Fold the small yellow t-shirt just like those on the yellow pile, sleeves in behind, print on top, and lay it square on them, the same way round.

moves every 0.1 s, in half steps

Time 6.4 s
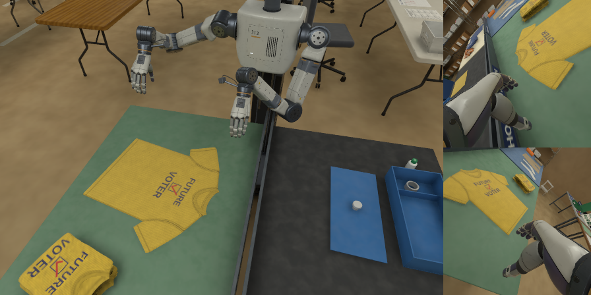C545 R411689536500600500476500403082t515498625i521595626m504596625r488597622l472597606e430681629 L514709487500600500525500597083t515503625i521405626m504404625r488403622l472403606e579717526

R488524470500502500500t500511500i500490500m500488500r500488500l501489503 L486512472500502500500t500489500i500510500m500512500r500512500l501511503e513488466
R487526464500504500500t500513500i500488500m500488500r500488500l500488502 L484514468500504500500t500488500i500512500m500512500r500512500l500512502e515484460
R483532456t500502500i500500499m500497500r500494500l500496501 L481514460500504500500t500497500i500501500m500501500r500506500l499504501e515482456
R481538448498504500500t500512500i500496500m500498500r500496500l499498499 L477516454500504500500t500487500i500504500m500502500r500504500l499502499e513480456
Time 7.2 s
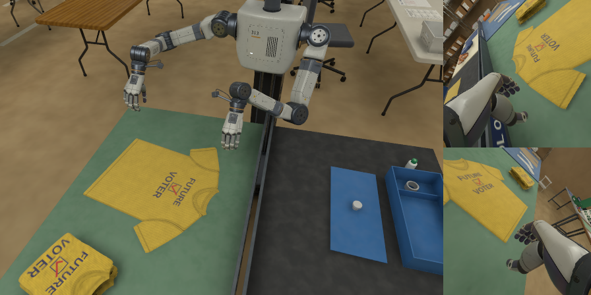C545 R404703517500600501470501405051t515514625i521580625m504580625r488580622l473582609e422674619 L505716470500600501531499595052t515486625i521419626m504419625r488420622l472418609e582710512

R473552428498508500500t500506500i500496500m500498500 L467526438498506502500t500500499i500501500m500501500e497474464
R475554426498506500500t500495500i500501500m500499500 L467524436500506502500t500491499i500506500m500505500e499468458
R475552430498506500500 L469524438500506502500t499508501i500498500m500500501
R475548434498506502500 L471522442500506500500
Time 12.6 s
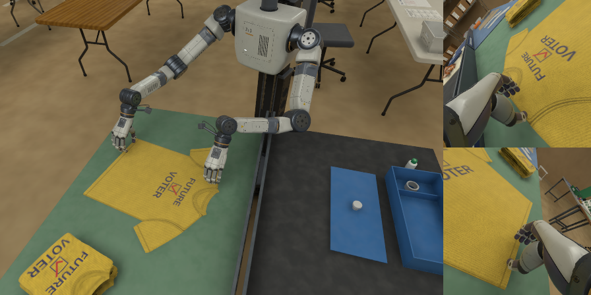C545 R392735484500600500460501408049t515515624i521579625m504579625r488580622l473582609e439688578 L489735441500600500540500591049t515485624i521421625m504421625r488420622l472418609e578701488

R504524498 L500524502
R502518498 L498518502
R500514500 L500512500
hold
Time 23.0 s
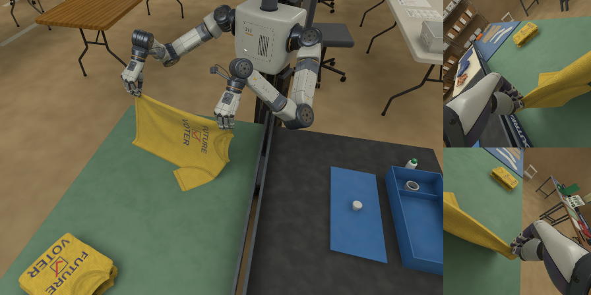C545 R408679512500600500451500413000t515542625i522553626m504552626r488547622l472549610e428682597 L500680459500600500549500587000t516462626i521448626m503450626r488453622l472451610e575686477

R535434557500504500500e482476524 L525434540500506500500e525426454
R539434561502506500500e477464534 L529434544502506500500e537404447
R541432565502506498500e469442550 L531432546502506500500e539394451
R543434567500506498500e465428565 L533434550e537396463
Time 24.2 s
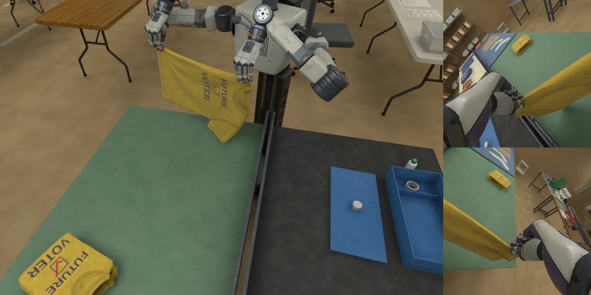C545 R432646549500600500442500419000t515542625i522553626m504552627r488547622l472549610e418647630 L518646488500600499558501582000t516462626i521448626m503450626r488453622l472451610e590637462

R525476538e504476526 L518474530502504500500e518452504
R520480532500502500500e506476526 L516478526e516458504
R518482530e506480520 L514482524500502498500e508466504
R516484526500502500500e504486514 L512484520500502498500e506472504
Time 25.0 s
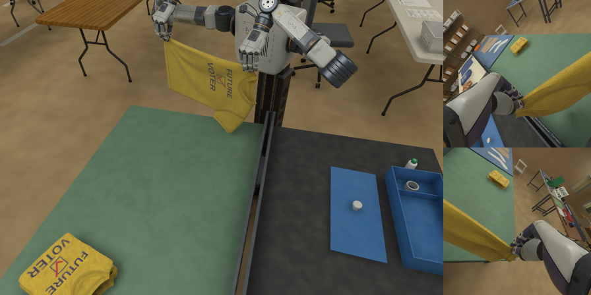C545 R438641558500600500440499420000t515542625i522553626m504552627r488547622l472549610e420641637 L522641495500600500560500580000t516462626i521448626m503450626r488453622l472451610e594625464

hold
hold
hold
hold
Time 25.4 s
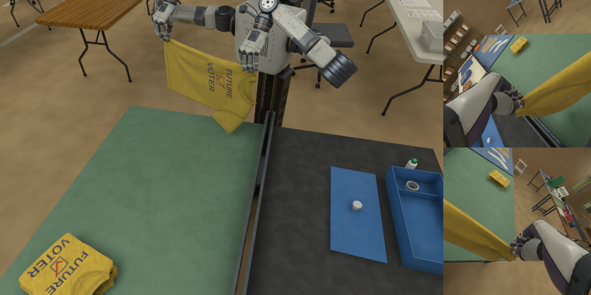C545 R438641558500600500440500420000t515542625i522553626m504552627r488547622l472549610e420641637 L522641495500600500560500580000t516462626i521448626m503450626r488453622l472451610e595625464

hold
hold
hold
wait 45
R498508498 L498508496
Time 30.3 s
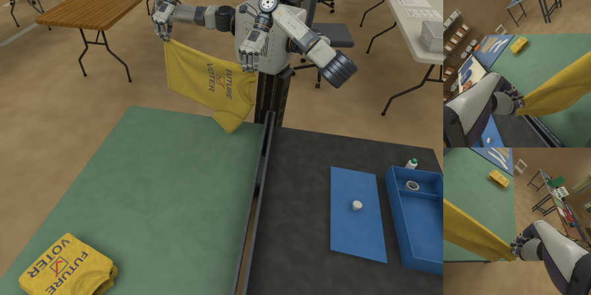C545 R438641558500600500440500420000t515542625i522553626m504552627r488547622l472549610e420641637 L522641495500600500560500580000t517461626i521447626m503450626r488453622l472451610e595625464

R496516494 L496518494e512500500
R494522492 L494524492e516496502
R492524492 L494524492e516496502
R492526490 L492526490e520498500
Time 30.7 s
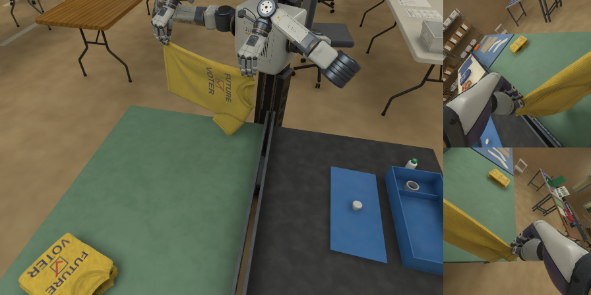C545 R437645557500600500440500420000t515542625i522553626m504552627r488547622l472549610e420643639 L521645493500600500560500580000t517461626i521447626m503450626r488453622l472451610e597625464

R490528488500502500500 L490528486e520494502
R488530482 L488530482e520490504
R484532480 L486532480e516492504
R480534474 L482534474e510504500
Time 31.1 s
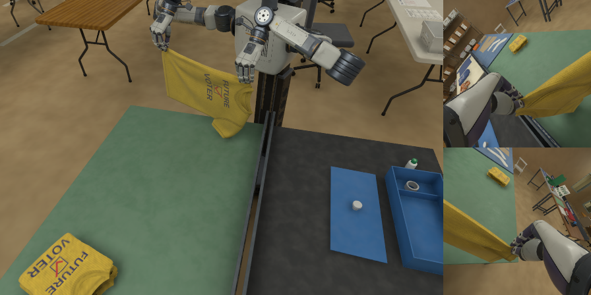C545 R434651553500600500440500420000t515542625i522553626m504552627r488547622l472549610e420644640 L518651490500600500560500580000t517461626i521447626m503450626r488453622l472451610e601623465

R478538470 L478536470
R473540464 L473540464
R469544460 L469544460
R467546456 L467546456
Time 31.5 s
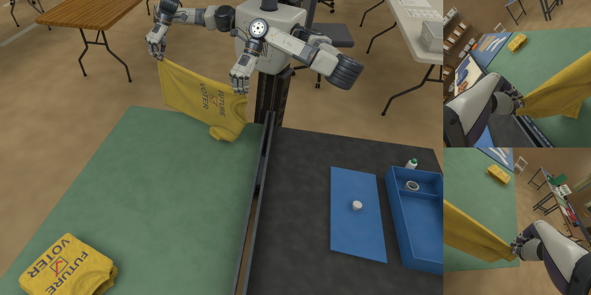C545 R429659546500600500440500420000t515542625i522553626m504552627r488547622l472549610e420647637 L513659483500600500560500580000t517461626i521447626m503450626r488453622l472451610e600628464

R465548455 L465548455
R463552453 L463552453
R463556453 L463556453
R463558451 L463558451
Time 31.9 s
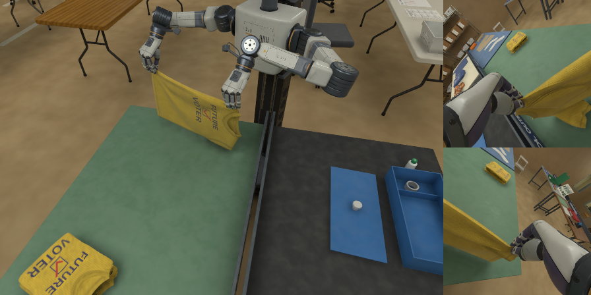C545 R422670537500600500440500420000t515542625i522553626m504552627r488547622l472549610e419652632 L506670473501600500560500580000t517461626i521447626m503450626r488453622l472451610e598635463

R461558451 L461558451
R461560451 L461560451
R461560451 L461560449
R461560451 L463560449
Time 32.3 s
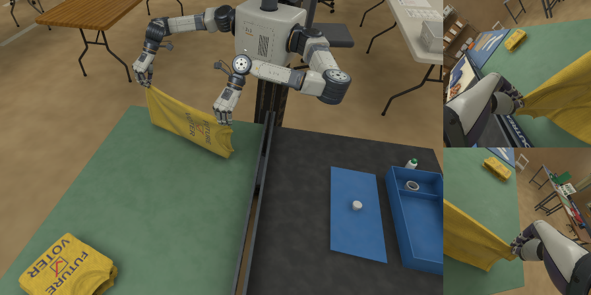C545 R414682527500600500440500420000t515542625i522553626m504552627r488547622l472549610e419658625 L498682463501600500560500580000t517461626i521447626m503450626r488453622l472451610e594641462

R463558451e499520466 L463558453
R465556455 L465556455
R467552456 L465554457
R467550460 L469550458
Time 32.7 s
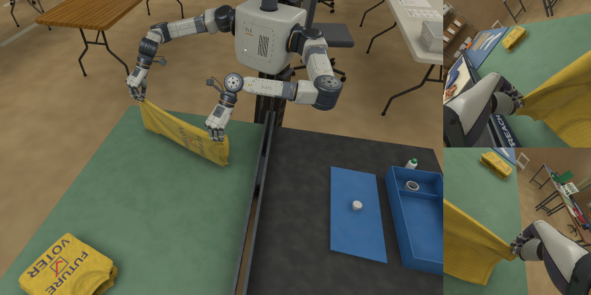C545 R406694517500600500440500420000t515542625i522553626m504552627r488547622l472549610e419663618 L491694453501600500560500580000t517461626i521447626m503450626r488453622l472451610e589648463

R471548462 L471546462
R473544464 L473544464
R478540468 L476540468
R478536472 L478536472
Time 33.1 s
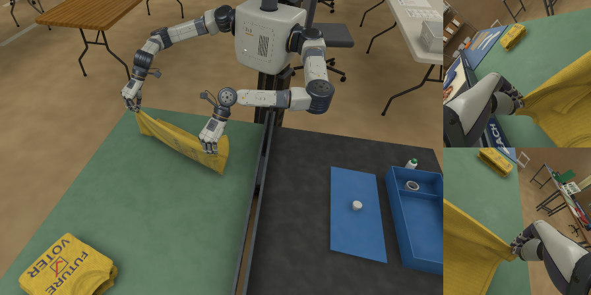C545 R401703509500600500440500420000t515542625i522553626m504552627r488547622l472549610e420667611 L485703446501600500560500580000t517461626i521447626m503450626r488453622l472451610e584652463

R480532474 L480532476
R482528478500500500500 L484528478
R486524480 L486524480e484502502
R488522484 L488520482e484500502
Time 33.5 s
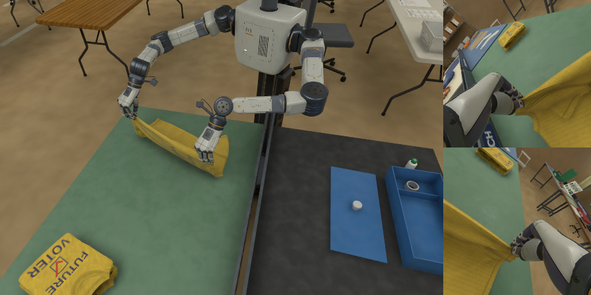C545 R397709505500600500440501420000t515542625i522553626m504552627r488547622l472549610e421670606 L482709441500600500560500580000t517461626i521447626m503450626r488453622l472451610e580655464

R488518486 L488518484e490508504
R490516486 L490518486e488510504
R492516488 L492516488
R494510492 L496510492
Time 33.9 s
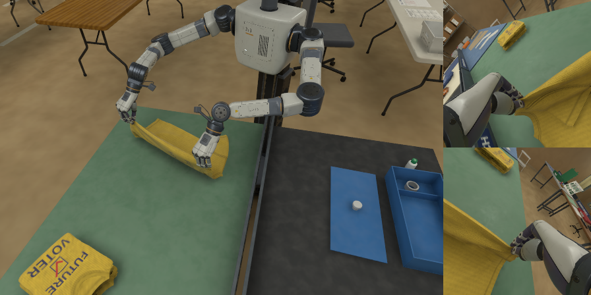C545 R395713502500600500440500420000t515542625i522553626m504552627r488547622l472549610e422671603 L479713438500600500560500580000t517461626i521447626m503450626r488453622l472451610e577656465

hold
hold
hold
L500500500
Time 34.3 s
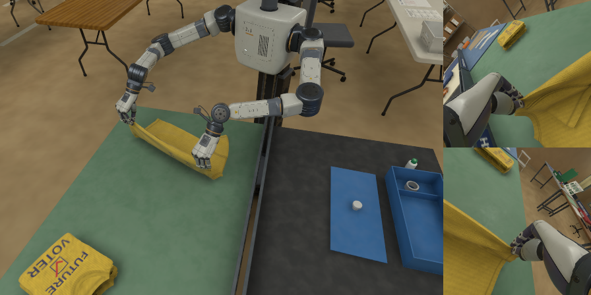C545 R395713501500600500440500420000t515542625i522553626m504552627r488547622l472549610e422671603 L479713438500600500560500580000t517461626i521447626m503450626r488453622l472451610e577656465

hold
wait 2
R496504494 L496504494
R490508488 L492508488
R486514480 L486514482
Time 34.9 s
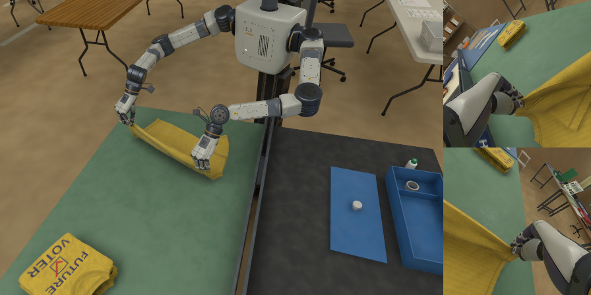C545 R394714500500600500440500420000t515542625i522553626m504552627r488547622l472549610e422671602 L478714436500600500560500580000t517461626i521447626m503450626r488453622l472451610e576657465

R482516476 L484516480
R478522470 L480522474
R473528466 L478528470
R469536460 L473534466
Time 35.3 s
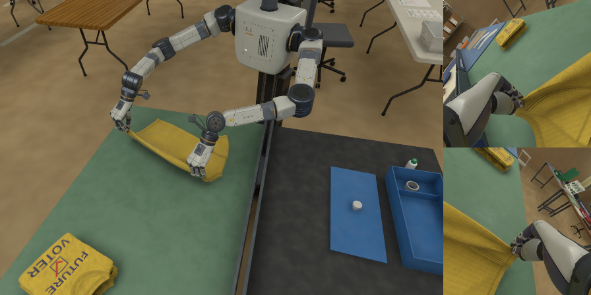C545 R389719493500600500440501420000t515542625i522553626m504552627r488547622l472549610e424673594 L474719431500600500560500580000t517461626i521447626m503450626r488453622l472451610e571659467

R467538458 L471538462
R467540456 L471542462
R469542458 L473542464
R471542462 L476542468
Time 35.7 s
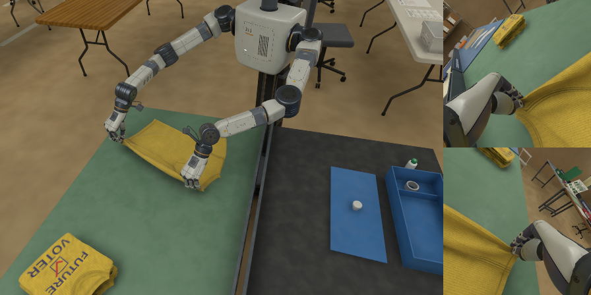C545 R382728485501600500440501420000t515542625i522553626m504552627r488547622l472549610e429674581 L468728423500600500560500580000t517461626i521447626m503450626r488453622l472451610e561663472

R473538466 L478538472
R480534474 L484534478
R484526478 L488528482
R488520484 L490520486
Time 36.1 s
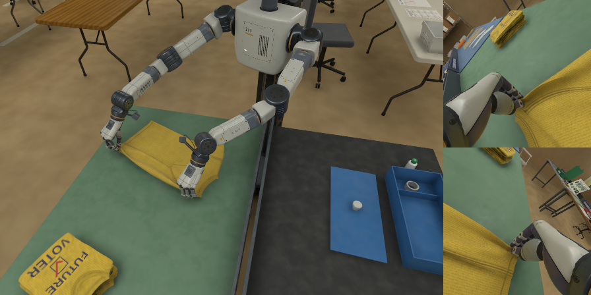C545 R378734479501600500440500420000t515542625i522553626m504552627r488547622l472549610e435673569 L465734419500600500560500580000t517461626i521447626m503450626r488453622l472451610e551667478

R490516488 L492516490
R494510494
hold
hold
L500500500
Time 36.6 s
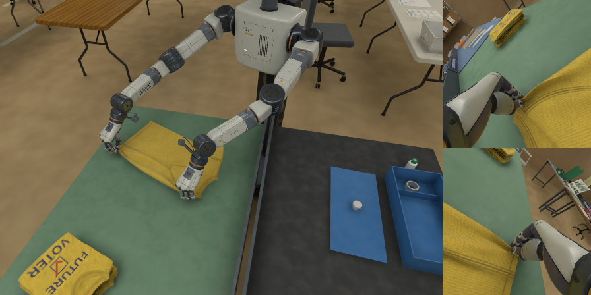C545 R377736478500600500440500420000t515542625i522553626m504552627r488547622l472549610e438671564 L464736418500600500560500580000t517461626i521447626m503450626r488453622l472451610e547667480

hold
Rt506540477i497478489m501488493r500502500l500502500 Lt504458477i497525488m502511493r500499500l500499500
Rt503520490i498491495m500498496r500508500l498507500 Lt501477489i499508496m502500496r499492500l500494500
Rt501496498i499507499m500510499r499517500l499515500 Lt499502498i500494499m502488500r500485500l500487500
Rt501486499i500515500m501513499r500514500l500516500 Lt498511499i499491498m502484501r499485501l499486500
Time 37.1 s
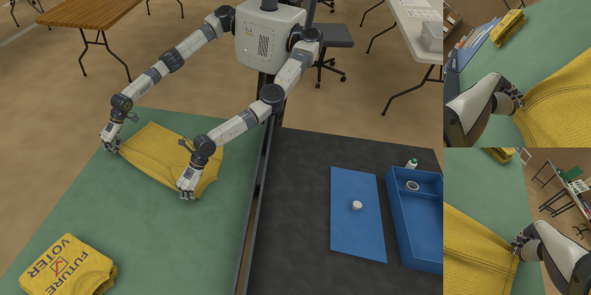C545 R377736478500600500440500420000t514542624i521555626m503556625r487554622l471556610e438671564 L464736418500600500560500580001t517460624i521444626m503445625r487446622l472445610e547667480

Rt501484500i499513499m501512500r501508499 Lt498514500i499488499m501487500r501492499l500488500
Rm500506500r500506500l501506500 Lt498513500i500490499r500494500l500493500
Rt500495500i500501499r500504500 Lt499504500i500496500m500499499l501496500
Rt500500501
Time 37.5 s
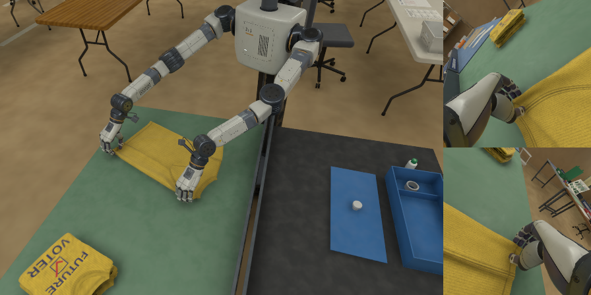C545 R377736478500600500440500420025t515527624i521568625m504567625r488564622l472567610e438671564 L464736418500600500560500580026t515474624i521433625m504433625r487436622l472433610e547667480

Rt500501500m500499500 Lt500498500
hold
Ri500499501
hold
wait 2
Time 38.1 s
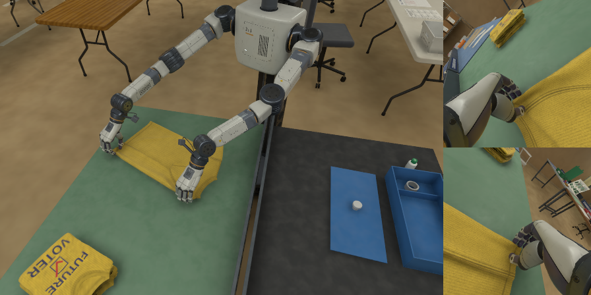C545 R377736478500600500440500420023t515528624i521566626m504566625r487566622l473568610e438671564 L464736418500600500560500580023t515472624i521434625m504434625r487434622l473432610e547667480

R500490500t500494500i500506499m500507500r500507500l500507500 L500488500t500507500i500493500m500493500r500492500l500492500
R502478500t500491500i500509499m500510500r500510500l500510500 L502474502t500509500i500491500m500491500r500490500l500490500
R502468504i500508500 L504462504
R504466506m500504500r500504500 L504460508
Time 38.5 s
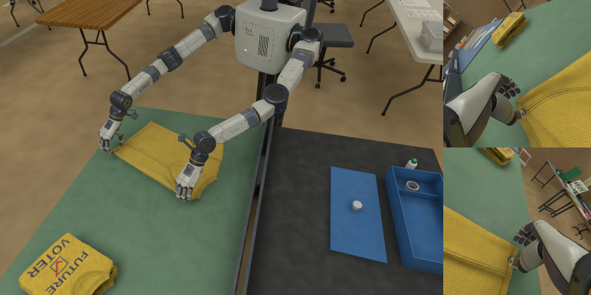C545 R378731479500600500440500420039t515520624i521574625m504575625r487575622l473577610e436671566 L465731419500600500560500580040t515480624i521425625m504426625r487425622l473423610e550666478

R506464508 L506460508e526474476
R508464510 L508466512e530480478
R510466516e475494540 L514466520e538482475
R516464522 L518464530e546482473
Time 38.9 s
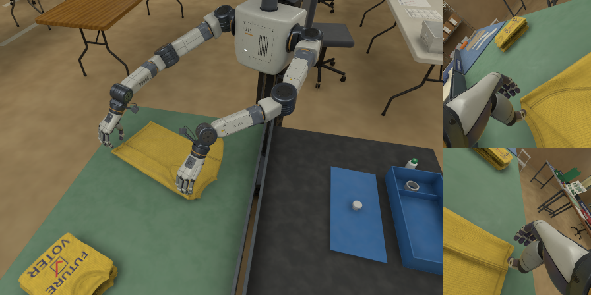C545 R379725481500600500440500420041t515519624i521575626m504575625r487576622l473578610e431671573 L466724421500600499560500580041t515481624i521425625m504425625r487424622l473422610e557662473

R522462532 L525462540
R529462540 L529462552
R535462549 L535464563502500500500
R541464557 L543468575
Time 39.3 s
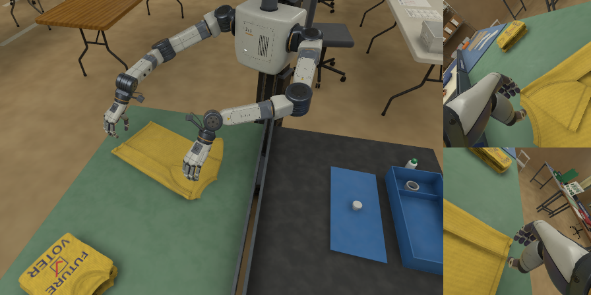C545 R386717490499600500440500420041t515519624i521575626m504575625r487576622l473578610e425671587 L473716433500600499560501580041t515481624i521425625m504425625r487424622l473422610e568658468

R547468567 L549472585e566486481
R551472571 L551474593e556486485
R551478573 L549480595e546490489
R551486571 L549486595e544492491
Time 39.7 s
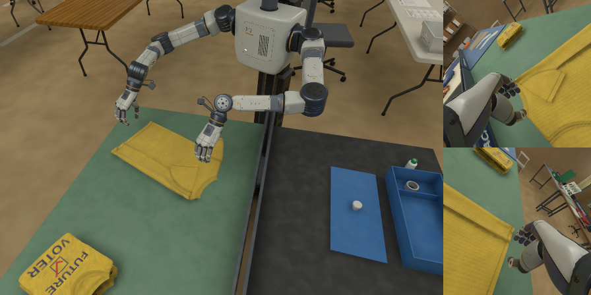C545 R396711505499600500440499420041t515519624i521575626m504575625r487576622l473578610e421670605 L483711452499600499560501580041t515481624i521425625m504425625r487424622l473422610e581656464

R547490565 L545492587
R543492561 L541494579
R537496553 L537498569
R533498546e499484548 L533500562
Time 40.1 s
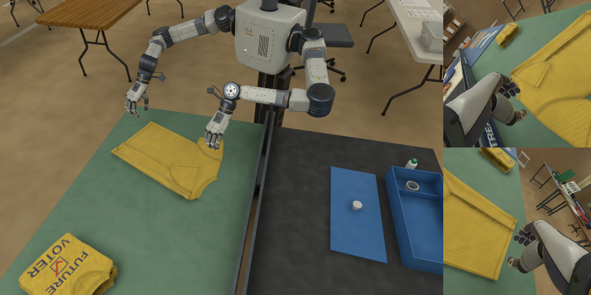C545 R404710517499600500440499420041t515519624i521575626m504575625r487576622l473578610e421669619 L492710468499600500560501580041t515481624i521425625m504425625r487424622l473422610e587656464

R527498538 L527500552
R522500532 L521500542
R514502520 L512500524
hold
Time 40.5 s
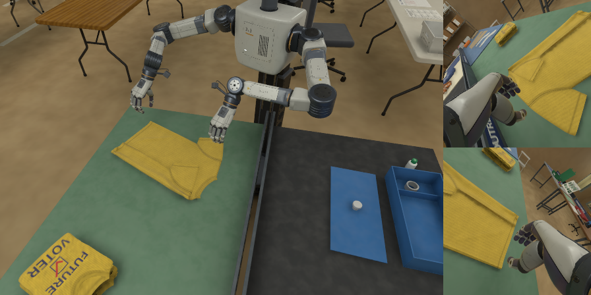C545 R408710522500600500440500420041t515519624i521575626m504575625r487576622l473578610e421666625 L495709475500600500560500580041t515481624i521425625m504425625r487424622l473422610e588657464

L500502500
hold
hold
R500504504t500503500i500497500m500499500r500496500l500496500 L498502510t500496500i500504500m500504500r500504500l500503500
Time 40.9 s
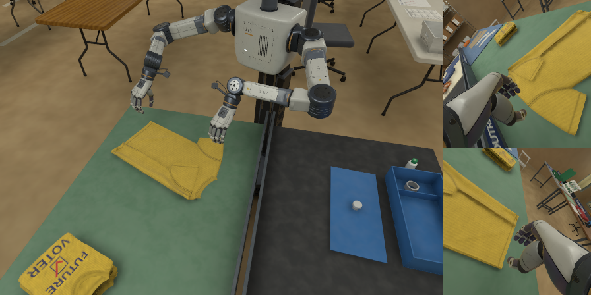C545 R408710522500600500440500420041t515519624i521575626m504575625r487576622l473578610e421666625 L495710475500600500560500580041t515481624i521425625m504425625r487424622l473422610e588657464

R500508506t501515497i500492498m500496499 L496504522
R500512510498498502500t500505500i500497500m500499500 L494506530498498500500t501499500i500499500m501500500l500504500e484502500
R500516512t501515497i500492498m500495499 L495508534t501492499i500502500m500501500e478504502
R500520514t500499501i500500501m500499500 L493512542498498502500t500501500i500499500m500499500e474510504
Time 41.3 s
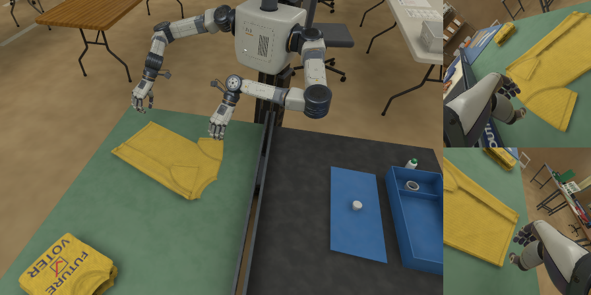C545 R408712524499600499440499420023t516531622i521567624m504571625r487572622l473574610e421666628 L494711481500600499559501581033t515475624i521428625m504428625r487428622l473427610e585658464

R502524516498498500500t500509498i500494499m500496499 L493518546t500494499i500504500m500503500
R502528518498498502500t499490502i500504501m500500501 L491524552498498502500t501488497i500508499m500505499
R502534518498496502500 L491528556t500498500i500501500m500501500
R502540518496496502500i500505501 L491534554496498502500t500506501
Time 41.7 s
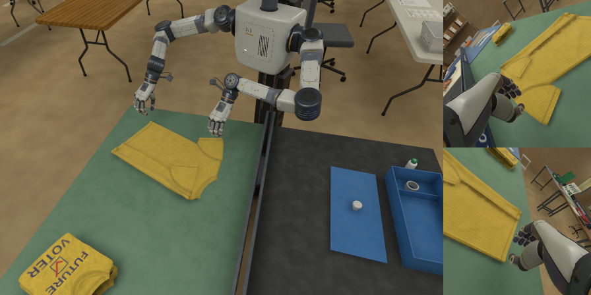C545 R409718527498600498442498419028t515526624i521569625m504571625r487572622l473574610e422667632 L492715490498600498558502581021t516468622i521433625m504431625r487428622l473427610e578662466

R500542518 L491540550496498502500i500496501
R500544514496498502500 L493546544498496502500
R500546510496496502500 L495548536498496502500e472532518
R500546508 L496550526498498502500e480528516
